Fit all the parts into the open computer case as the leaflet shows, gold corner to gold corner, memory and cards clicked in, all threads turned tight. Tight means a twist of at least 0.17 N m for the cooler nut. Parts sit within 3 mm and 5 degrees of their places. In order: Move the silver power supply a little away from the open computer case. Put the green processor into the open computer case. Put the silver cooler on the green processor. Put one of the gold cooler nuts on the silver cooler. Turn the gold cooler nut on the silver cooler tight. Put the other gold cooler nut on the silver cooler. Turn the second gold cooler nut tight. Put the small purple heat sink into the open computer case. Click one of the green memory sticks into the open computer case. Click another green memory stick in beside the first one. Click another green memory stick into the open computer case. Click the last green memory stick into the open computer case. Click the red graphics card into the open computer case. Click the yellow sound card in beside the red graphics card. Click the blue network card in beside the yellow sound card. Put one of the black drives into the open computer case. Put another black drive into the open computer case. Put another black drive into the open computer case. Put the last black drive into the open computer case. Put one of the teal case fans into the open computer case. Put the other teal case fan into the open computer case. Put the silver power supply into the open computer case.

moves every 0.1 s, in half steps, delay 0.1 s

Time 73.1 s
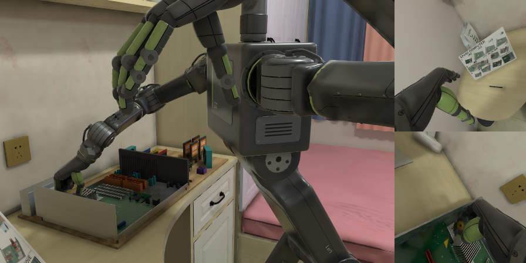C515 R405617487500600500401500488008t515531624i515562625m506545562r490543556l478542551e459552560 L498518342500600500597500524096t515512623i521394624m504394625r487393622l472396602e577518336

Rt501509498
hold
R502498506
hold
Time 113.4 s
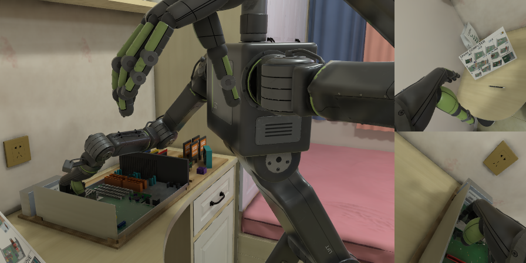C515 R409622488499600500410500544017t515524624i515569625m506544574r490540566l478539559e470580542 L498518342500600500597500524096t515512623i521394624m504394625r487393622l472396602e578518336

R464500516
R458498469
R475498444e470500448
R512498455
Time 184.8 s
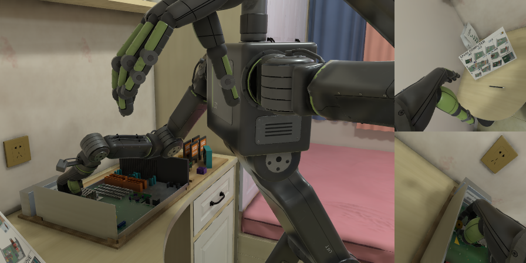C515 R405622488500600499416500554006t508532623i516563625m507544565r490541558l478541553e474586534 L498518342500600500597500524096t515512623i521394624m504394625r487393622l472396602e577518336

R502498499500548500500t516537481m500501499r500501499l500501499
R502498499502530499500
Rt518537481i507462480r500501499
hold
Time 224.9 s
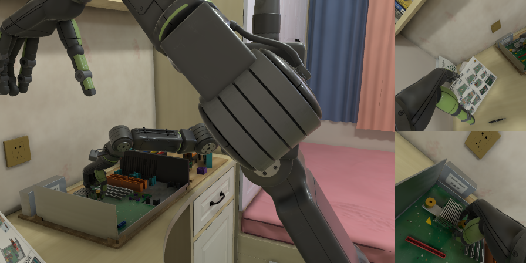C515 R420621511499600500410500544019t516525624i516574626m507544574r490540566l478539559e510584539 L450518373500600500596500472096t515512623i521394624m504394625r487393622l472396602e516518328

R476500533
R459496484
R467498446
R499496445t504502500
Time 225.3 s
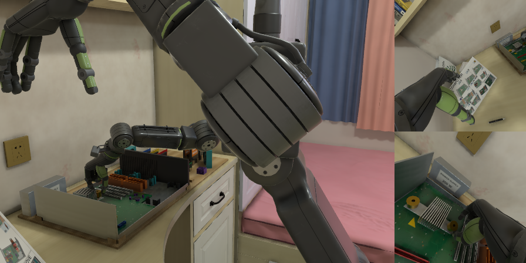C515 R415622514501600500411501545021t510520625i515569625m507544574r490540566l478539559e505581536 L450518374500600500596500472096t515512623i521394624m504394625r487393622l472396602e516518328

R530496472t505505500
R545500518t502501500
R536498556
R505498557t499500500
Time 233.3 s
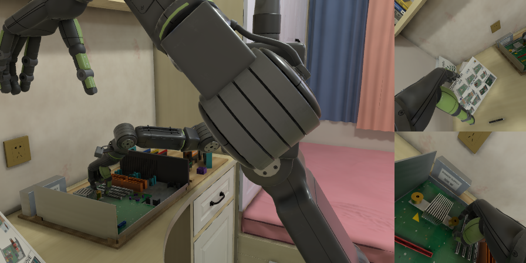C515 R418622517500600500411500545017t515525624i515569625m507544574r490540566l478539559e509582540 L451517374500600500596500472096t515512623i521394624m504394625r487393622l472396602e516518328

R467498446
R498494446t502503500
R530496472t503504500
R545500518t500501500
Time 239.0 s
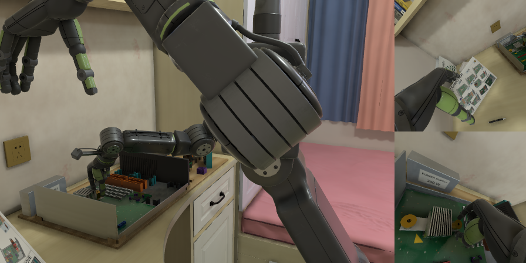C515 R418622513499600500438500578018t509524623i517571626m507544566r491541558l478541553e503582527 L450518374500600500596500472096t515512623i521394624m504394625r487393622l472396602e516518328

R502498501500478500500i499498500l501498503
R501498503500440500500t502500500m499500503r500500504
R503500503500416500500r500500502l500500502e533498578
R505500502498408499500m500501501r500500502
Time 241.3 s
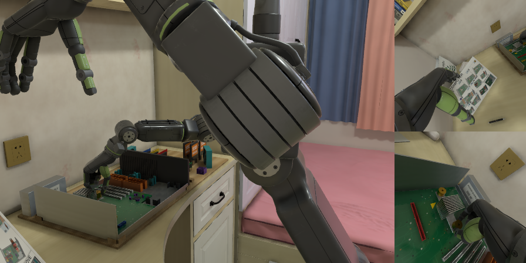C515 R418622513500600499401500484007t515531624i516563625m507544572r490540564l479539557e510577552 L450518374500600500596500472096t515512623i521394624m504394625r487393622l472396602e516518328

R502496501500538500500m500500497l500500498
R504498502500542500500m500500497r500500497l500500498
R503498503502540501500
R503496503502536501500t511537482m500500497r500501497l500501498
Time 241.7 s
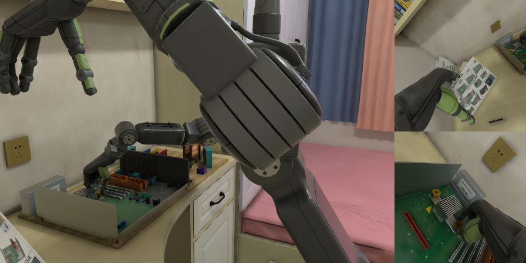C515 R418622513500600499400500508006t510532623i516563625m507544568r490540560l479540555e510580547 L450518373500600500596500472096t515512623i521394624m504394625r487393622l472396602e516518328

R503496503500532500500
R502496505501528498500t515537482i507462479m500500497r500501498l500501498e489500482
R504496506501526498500
R504496506503526499500t518537481m500501498r500501499l500501499
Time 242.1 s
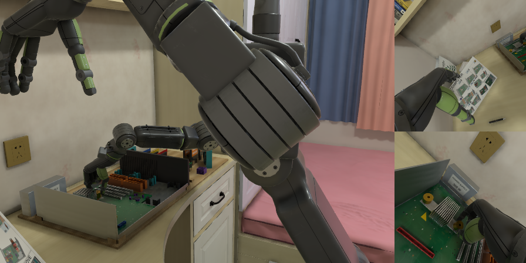C515 R418622512500600499405500531006t506532623i517562625m507544565r490541558l478541552e509582542 L450518373500600500596500472096t515512623i521394624m504394625r487393622l472396602e516518328

R505496504503524499500
R505496504500522500500t520537481r499501499l500501499
R505496504500520500500
R505496504501520498500
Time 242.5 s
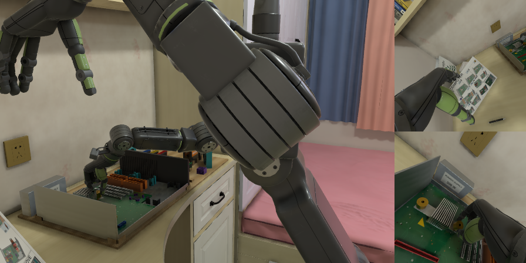C515 R418622512499600499412500547006t506532623i517562625m507545563r490542557l478542551e508583538 L450518373500600500596500472096t515512623i521394624m504394625r487393622l472396602e516518328

R505496504501520498500t521538480r500501499
R506496505501520498500
R506496505501518498500t522538480i506463480
hold
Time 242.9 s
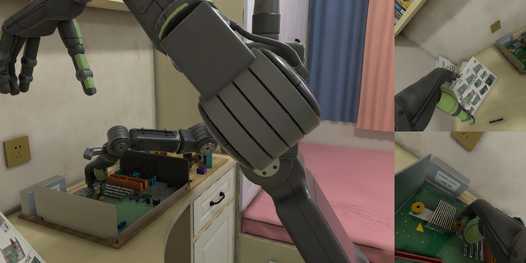C515 R418622513499600499419500558006t506532623i518562625m507545563r490543556l478542551e506583534 L450518373500600500596500472096t515512623i521394624m504394625r487393622l472396602e516518328

Rt523538480
hold
hold
hold
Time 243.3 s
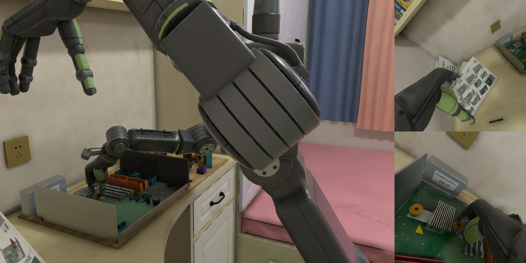C515 R418622513499600499421500561007t507532623i518562625m507545563r490543556l478542551e506583534 L450518374500600500596500472096t515512623i521394624m504394625r487393622l472396602e516518328

Rt513521493i502479492
Rt499500500i500499500
Rt500498500i500502500
Rt500496500i499504500
Rt503490500i499507499m500499503r500499502l500499501
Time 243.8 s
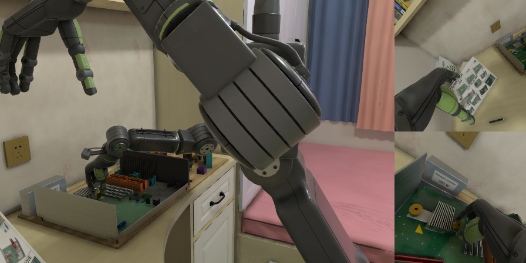C515 R418622513499600499421500562009t506531623i519565626m507545563r490543556l478542551e506583533 L450518373500600500596500472096t515512623i521394624m504394625r487393622l472396602e516518328

R502500501t505491501i498508500m500499506r500498506l501497503
Rt506495501i497505500r500499504l500499504
Rt505499501i498500500m500500506r500497504l501499503
R502490501m500500506r500499505l501499506
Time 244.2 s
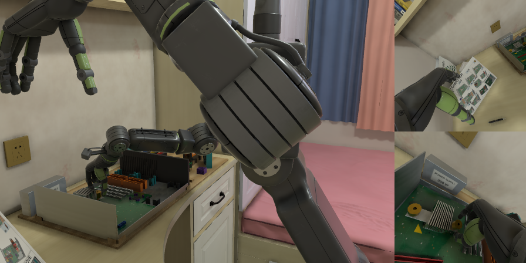C515 R418622513500600500422500562021t511522624i516573626m507544568r490541560l478540553e506583533 L450518374500600500596500472096t515512623i521394624m504394625r487393622l472396602e516518328

R502476501t502501500
R502472501
R504478502r500500502
R504486502r500500501
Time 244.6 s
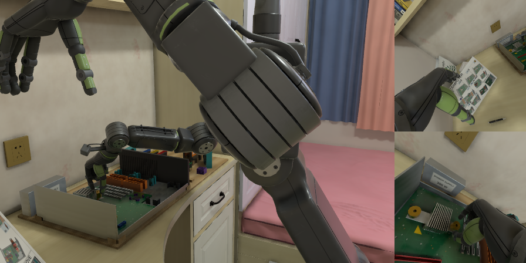C515 R418618513500600499422500562020t515523624i516571625m507544574r490540565l479539559e505582534 L450518373500600500596500472096t515512623i521394624m504394625r487393622l472396602e516518328

R502492501
hold
hold
hold
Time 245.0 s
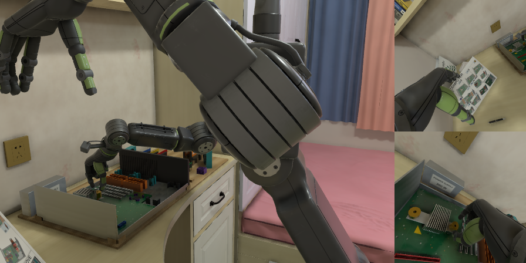C515 R418617513500600500422500562019t515523624i516571625m507544574r490540566l479539559e505582534 L450518373500600500596500472096t515512623i521394624m504394625r487393622l472396602e516518328

Rt500499500i500502500m499500501
Rt500492502i501510502m499501512
Rt500479502i502520502m498509532
Rt500471500i505528499m498538547
Rt501473497i506524497m500559538
Ri506515497m502547519
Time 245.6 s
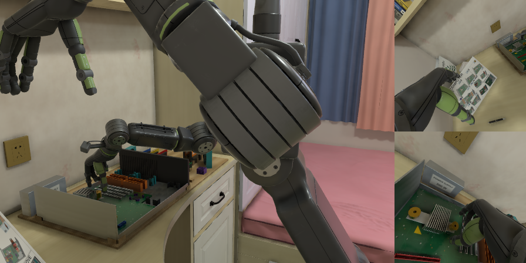C515 R418617513500600500422500562053t515504626i518591627m505553607r490540566l479539559e505582534 L450518373500600500596500472096t515512623i521394624m504394625r487393622l472396602e516518328

Rm502530502
Rt500498499m501511499
hold
R513490510t500511501i500488501m500489500
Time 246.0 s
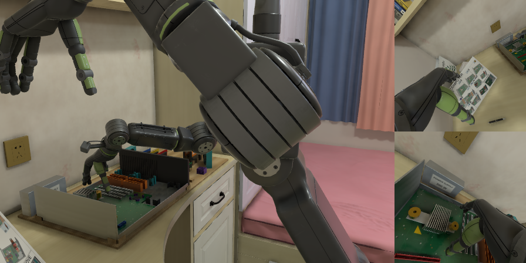C515 R418617513500600500422500562096t515488623i524606624m506605625r490540566l479539559e505582534 L450518373500600500596500472096t515512623i521394624m504394625r487393622l472396602e516518328

R533478528500498500500t500517501m500488500
R559470549500496500500t500516501i500487500m500489500e543508559
R583466568500494500500t499513500i500489500m500488500e566506578
R598462579500492500500t499514500i500488500m500488500e580504585
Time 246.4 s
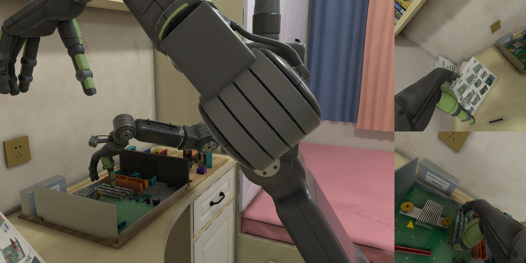C515 R425613519500600500421500561076t516503624i523593625m506594625r490540566l479539559e510583541 L450518373500600500596500472096t515512623i521394624m504394625r487393622l472396602e516518328

R601460583498492499500t500514500i500488500m500488500e587496583
R603462582499494497500i500489500m500488500e593486581
R603462582501494498500t500502500i500495500m500495500e600472580
R603466584500492500500t500502500i500495500m500495500
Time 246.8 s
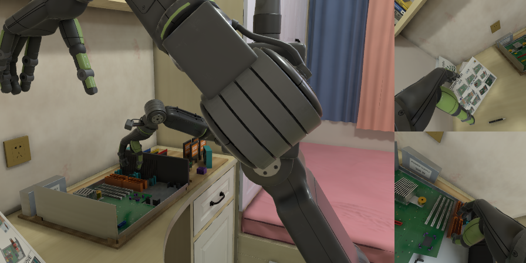C515 R447605536499600499418500557046t515518624i523578625m506580626r490540566l479539559e529582559 L451518374500600500596500472096t515512623i521394624m504394625r487393622l472396602e516518328

R604472586500492500500t500502500i500498500m500498500
R599484582501494498500t501516497i499491499m500491498r500501498l500501498
R587498570499496497500t500506499i500496499m500496499r500501500l500501500
R577508563498496499500t500498500i500501500m501500500r500500501l500500501
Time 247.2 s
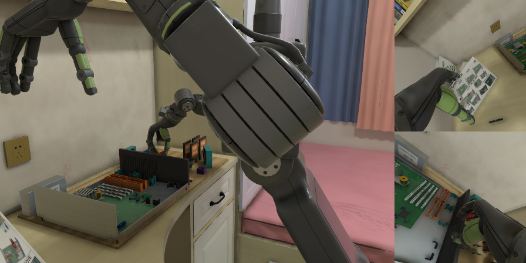C515 R469599554499600500415499552035t515523624i523573625m506573625r490540565l479539559e556570576 L451518374500600500596500472096t515512623i521394624m504394625r487393622l472396602e516518328

R565516556500496500500m500503501e589392540
R553524544500496500500t500494501e565402527
R547528537501496498500e558448502
R547530537501496498500e564500474
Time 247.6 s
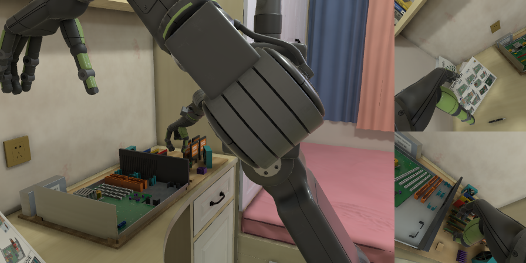C515 R483602566499600499413500549037t515521624i523573625m506573625r490540566l479539560e576549584 L451518374500600500596500472096t515512623i521394624m504394625r487393622l472396602e516518328

R559542549500496500500e586536445
R579554564500496500500e597530432
R580556565501496498500
R566548552503496499500e555496461
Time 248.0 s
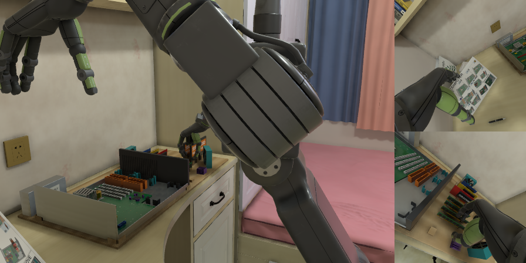C515 R496611576500600499411500546038t515521624i523573625m506573625r490540566l479539560e594552574 L451518374500600500596500472096t515512623i521394624m504394625r487393622l472396602e516518328

R541540532e531516466
R515534511e511526476
R499520502e498518490
Re497508497
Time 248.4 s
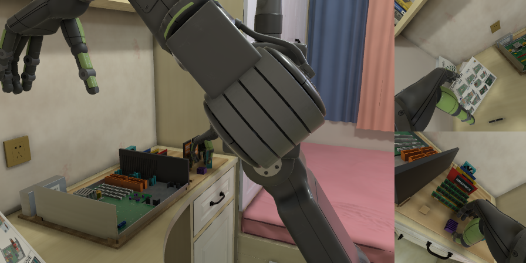C515 R506621584500600500410500544038t515520624i523573625m506573625r490540566l479539560e601554567 L451517374500600500596500472096t515512623i521394624m504394625r487393622l472396602e516518328

R498500499
hold
hold
hold
hold
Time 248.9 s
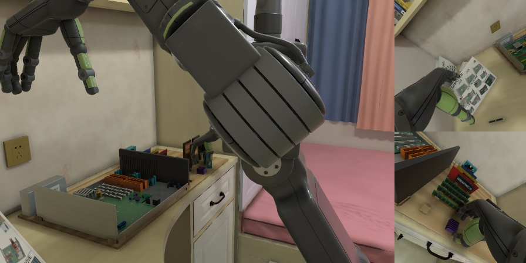C515 R506622584500600500410500544038t515520624i523573625m506573625r490540566l479539560e601555566 L451517374500600500596500472096t515512623i521394624m504394625r487393622l472396602e516518328

R494500499
hold
hold
hold
R501516498498498499500
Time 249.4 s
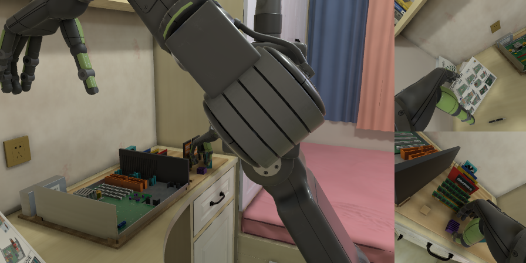C515 R505622584500600500410500544038t515520624i523573625m506573625r490540566l479539560e601556566 L451517374500600500596500472096t515512623i521394624m504394625r487393622l472396602e516518328

R499530497497496501500
R498528499
R500518500500498500500
R500508500
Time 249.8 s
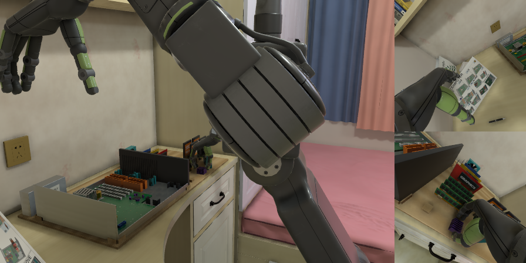C515 R505626583500600499410500543038t515520624i523573625m506573625r490540566l479539560e600557566 L451517374500600500596500472096t515512623i521394624m504394625r487393622l472396602e516518328

hold
hold
Rt500505500i500495500m500495500
hold
Rt500505500i500495500m500495500
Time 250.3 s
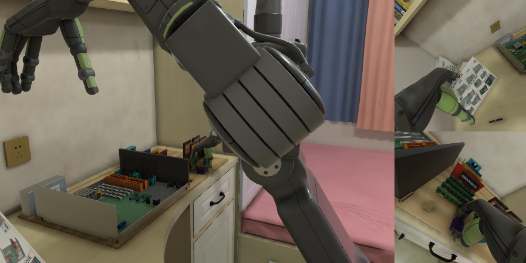C515 R505627583500600499409500542036t515521624i523573625m506572625r490540566l479539560e600557566 L451517374500600500596500472096t515512623i521394624m504394625r487393622l472396602e516518328

Rt500504500i500495500m500495500
Ri500498499m500498499
Rt501515496i500494498m500494497r500500498l500500498
Rt502525492i499489497m500489495r500500497l501500497
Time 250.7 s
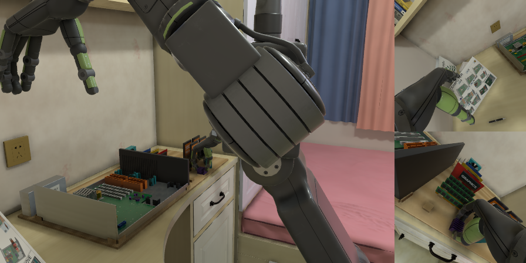C515 R505627583500600499409500542029t515524625i523568625m506568625r490540566l479539560e600557566 L451517374500600500596500472096t515512623i521394624m504394625r487393622l472396602e516518328

Rt502528490i499487496m500487495
Ri498486496m499486495r500500497l501501497
R497498501r500500497
R497492501i498486496l500500498
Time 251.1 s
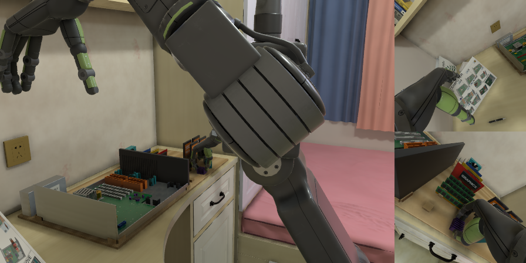C515 R505627583500600499409500542026t515527624i524568625m506568625r490540563l479539556e600557566 L451517374500600500596500472096t515512623i521394624m504394625r487393622l472396602e516518328

R497472497r500500497l500500498
R490448489
R469430466500498500500t503527491m500486495r500501497l500501498
R449418444498494499500
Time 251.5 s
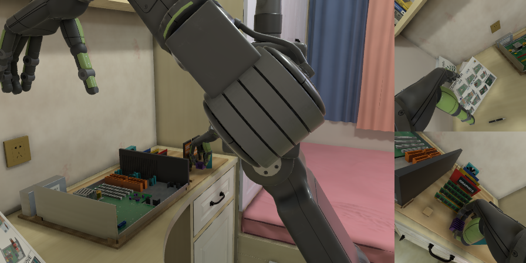C515 R502617579499600499409500541026t515527624i523568625m506568625r490540559l479540554e599555568 L451517374500600500596500472096t515512623i521394624m504394625r487393622l472396602e516518328

R437412432500488500500e446480550
R434416428500482500500r500501498l500501498e431468561
R438432433500476500500
R444448439498472499500
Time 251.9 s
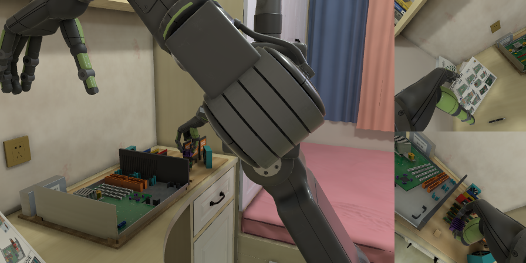C515 R490601566500600499405500532026t516527624i524568625m506568625r490541557l478541552e589552577 L451518374500600500596500472096t515512623i521394624m504394625r487393622l472396602e516518328

R449458444498472499500r499501499e421436552
R458476452500474500500e438470531
R464494459500474500500e459534503
R464502459497472501500e463572485
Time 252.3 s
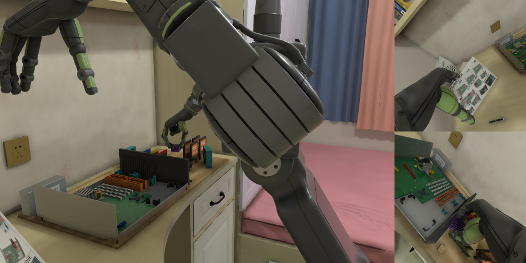C515 R479595554501600500400501509026t516526624i524568625m506568625r490542556l478541551e571545586 L451518374500600500596500472096t515512623i521394624m504394625r487393622l472396602e516518328

R464502459499472502500e462578478
R462508454499466502500e452574474
R447528439500448500500e432572471
R434546424500432500500e413566469
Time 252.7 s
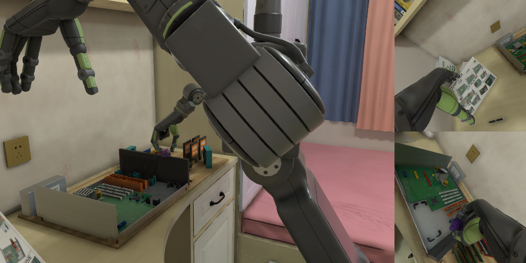C515 R470598542501600500402501480026t516526624i524568625m506568625r490542556l478541551e560562581 L451517374500600500596500472096t515512623i521394624m504394625r487393622l472396602e516518328

R432556423499426502500e409554468
R439558431499424502500e411544464
R447556438499426502500
R454550446499432502500
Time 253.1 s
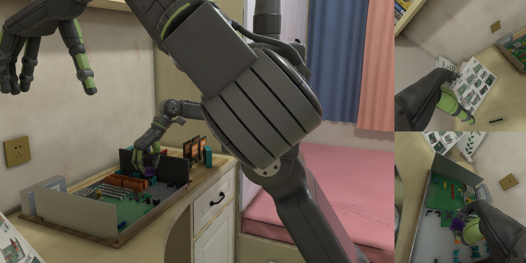C515 R456611527501600500429501430026t516526624i524568625m506568625r490542556l478541551e539572573 L450518374500600500596500472096t515512623i521394624m504394625r487393622l472396602e516518328

R463542457499442502500
R475534469499456502500
R487528485499476502500
R499522497
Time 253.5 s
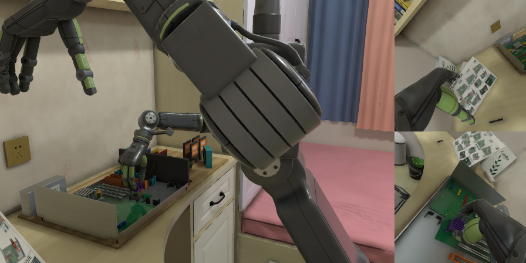C515 R449619519501600500455500411026t516526624i524568625m506568625r490542556l478541551e528575567 L450518373500600500596500472096t515512623i521394624m504394625r487393622l472396602e516518328

R504512502
hold
hold
hold
hold
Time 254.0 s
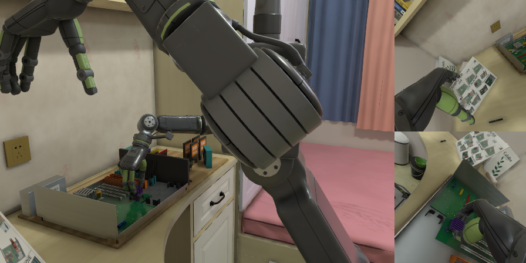C515 R449621519501600500456500410026t516526624i524568625m506568625r490542556l478541551e527576566 L450518373500600500596500472096t515512623i521394624m504394625r487393622l472396602e516518328

hold
R505496504
hold
hold
hold
